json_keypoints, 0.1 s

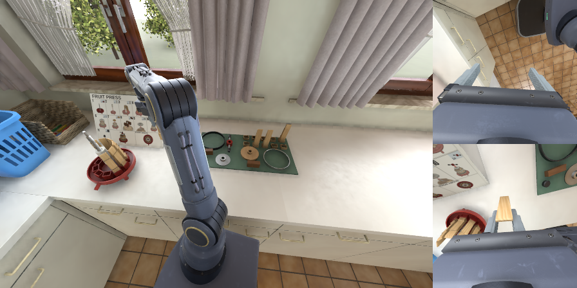R 407 -518 239, 0 -1 -100, -100 -1 0, 27. L 450 162 384, -1 0 -100, -97 26 1, 110. Base. Head -74 46. Camera -5 -79 663, 19 -67 -72, -96 -28 0
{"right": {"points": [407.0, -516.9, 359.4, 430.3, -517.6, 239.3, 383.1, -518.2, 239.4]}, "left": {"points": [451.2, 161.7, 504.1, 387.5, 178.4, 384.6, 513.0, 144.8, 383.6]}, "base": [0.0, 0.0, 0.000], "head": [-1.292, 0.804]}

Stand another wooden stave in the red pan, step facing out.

{"right": {"points": [440.0, -457.9, 356.4, 450.1, -455.5, 236.5, 430.4, -459.4, 236.4]}, "left": {"points": [451.3, 162.0, 504.0, 387.6, 178.6, 384.5, 513.2, 145.0, 383.6]}, "base": [0.2, 0.0, 0.000], "head": [-1.290, 0.804]}
